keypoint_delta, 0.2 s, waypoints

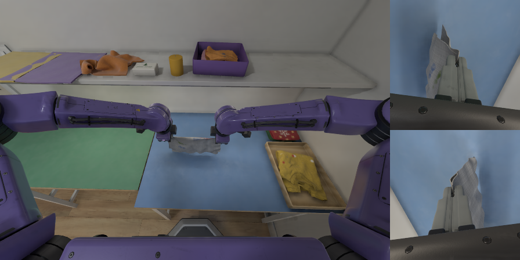R 110 495 364, 1 94 34, -6 34 -94, 3. L -121 496 377, 2 94 35, 5 -35 94, 3. Base. Head 0 50. Camera 660, 0 77 64, 100 0 0

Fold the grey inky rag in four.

R523505484507480536505490531 L524505489505479536504490531 B500500500
